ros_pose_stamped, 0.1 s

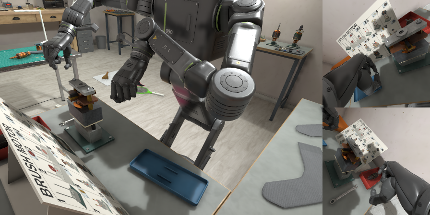R 436 -245 1020, 25 17 -95, 78 54 31, 33, tips 15 13 109, 15 80 110, 7 43 74, -10 40 66, -22 39 59. L 371 53 990, 0 1 -100, -98 -19 -1, 0, tips 18 -35 106, 19 -56 107, 7 -45 64, -10 -42 58, -22 -41 52. Base. Camera 694 490 1303, -64 -56 -52, -69 72 6
right_pose: {position: {x: 0.4359, y: -0.2451, z: 1.0203}, orientation: {x: 0.460, y: 0.875, z: 0.136, w: 0.073}}
right_gripper: {position: 0.0334}
right_thumb: {thumb_x: 0.0150, thumb_y: 0.0133, thumb_z: 0.1094}
right_index: {index_x: 0.0152, index_y: 0.0804, index_z: 0.1103}
right_middle: {middle_x: 0.0065, middle_y: 0.0431, middle_z: 0.0744}
right_ring: {ring_x: -0.0097, ring_y: 0.0404, ring_z: 0.0657}
right_little: {little_x: -0.0217, little_y: 0.0390, little_z: 0.0591}
left_pose: {position: {x: 0.3714, y: 0.0533, z: 0.9902}, orientation: {x: -0.772, y: 0.636, z: 0.001, w: 0.005}}
left_gripper: {position: 0.0003}
left_thumb: {thumb_x: 0.0179, thumb_y: -0.0351, thumb_z: 0.1061}
left_index: {index_x: 0.0190, index_y: -0.0558, index_z: 0.1075}
left_middle: {middle_x: 0.0066, middle_y: -0.0449, middle_z: 0.0640}
left_ring: {ring_x: -0.0104, ring_y: -0.0416, ring_z: 0.0578}
left_little: {little_x: -0.0219, little_y: -0.0414, little_z: 0.0520}
base: {forward: 0.0000, left: 0.0000, turn_left: 0.000}

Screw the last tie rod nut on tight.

right_pose: {position: {x: 0.4355, y: -0.2459, z: 1.0204}, orientation: {x: 0.460, y: 0.874, z: 0.137, w: 0.073}}
right_gripper: {position: 0.0335}
right_thumb: {thumb_x: 0.0151, thumb_y: 0.0136, thumb_z: 0.1093}
right_index: {index_x: 0.0152, index_y: 0.0802, index_z: 0.1103}
right_middle: {middle_x: 0.0065, middle_y: 0.0431, middle_z: 0.0741}
right_ring: {ring_x: -0.0097, ring_y: 0.0404, ring_z: 0.0651}
right_little: {little_x: -0.0214, little_y: 0.0390, little_z: 0.0589}
left_pose: {position: {x: 0.3806, y: 0.0423, z: 1.0355}, orientation: {x: -0.772, y: 0.635, z: 0.004, w: 0.002}}
left_thumb: {thumb_x: 0.0183, thumb_y: -0.0380, thumb_z: 0.1048}
left_index: {index_x: 0.0195, index_y: -0.0523, index_z: 0.1057}
left_middle: {middle_x: 0.0066, middle_y: -0.0449, middle_z: 0.0639}
left_ring: {ring_x: -0.0101, ring_y: -0.0414, ring_z: 0.0580}
left_little: {little_x: -0.0213, little_y: -0.0406, little_z: 0.0524}
base: {forward: 0.0001, left: 0.0001, turn_left: 0.001}
